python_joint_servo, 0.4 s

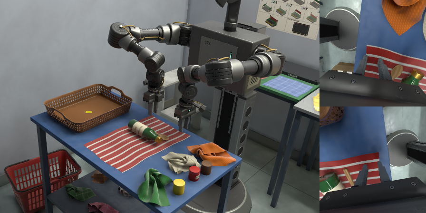R joints 96 26 -115 135 -71 -12 105, 364 -192 43, 0 0 -100, -100 0 0, 29. L joints 96 -2 -111 117 -68 -4 -63, 366 18 43, 0 0 -100, 100 0 0, 30. Torso joints 703. Base. Camera 1591 918 947, -67 -58 -47, -68 73 7
right.servo_j([1.669, 0.461, -1.999, 2.350, -1.232, -0.203, 1.838])
right.gripper.move(0.029)
left.servo_j([1.682, -0.038, -1.946, 2.042, -1.184, -0.067, -1.100])
left.gripper.move(0.030)
torso.move(0.703)
base.move(0.000, 0.000, 0.000)

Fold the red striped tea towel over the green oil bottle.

right.servo_j([1.663, 0.463, -2.001, 2.349, -1.231, -0.209, 1.836])
left.servo_j([1.679, -0.040, -1.947, 2.040, -1.184, -0.067, -1.099])
